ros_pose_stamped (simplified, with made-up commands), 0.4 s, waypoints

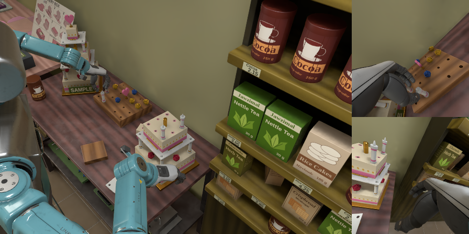R 490 -211 193, 3 26 -96, 98 -17 -1, 78, tips 15 0 124, 21 93 125, 4 93 125. L 473 432 128, 0 0 -100, -96 -27 0, 27, tips 15 -26 124, 24 -68 125, 7 -68 125. Base. Camera 247 -720 1007, 35 64 -68, 89 -46 3
right_pose: {position: {x: 0.4904, y: -0.2111, z: 0.1925}, orientation: {x: -0.759, y: -0.637, z: -0.099, w: 0.091}}
right_gripper: {position: 0.0777}
right_thumb: {thumb_x: 0.0151, thumb_y: 0.0003, thumb_z: 0.1245}
right_index: {index_x: 0.0211, index_y: 0.0929, index_z: 0.1251}
right_middle: {middle_x: 0.0041, middle_y: 0.0931, middle_z: 0.1254}
left_pose: {position: {x: 0.4734, y: 0.4323, z: 0.1285}, orientation: {x: 0.797, y: -0.605, z: 0.000, w: 0.002}}
left_gripper: {position: 0.0272}
left_thumb: {thumb_x: 0.0150, thumb_y: -0.0257, thumb_z: 0.1241}
left_index: {index_x: 0.0241, index_y: -0.0681, index_z: 0.1251}
left_middle: {middle_x: 0.0066, middle_y: -0.0678, middle_z: 0.1252}
base: {forward: 0.0000, left: 0.0000, turn_left: 0.000}

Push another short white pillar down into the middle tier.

right_gripper: {position: 0.0778}
right_thumb: {thumb_x: 0.0154, thumb_y: 0.0003, thumb_z: 0.1244}
right_index: {index_x: 0.0213, index_y: 0.0930, index_z: 0.1251}
right_middle: {middle_x: 0.0042, middle_y: 0.0925, middle_z: 0.1253}
left_pose: {position: {x: 0.4752, y: 0.4323, z: 0.0651}, orientation: {x: 0.796, y: -0.605, z: 0.000, w: 0.002}}
left_gripper: {position: 0.0275}
left_thumb: {thumb_x: 0.0150, thumb_y: -0.0262, thumb_z: 0.1241}
left_index: {index_x: 0.0240, index_y: -0.0687, index_z: 0.1252}
left_middle: {middle_x: 0.0067, middle_y: -0.0684, middle_z: 0.1248}
base: {forward: -0.0001, left: -0.0001, turn_left: 0.000}
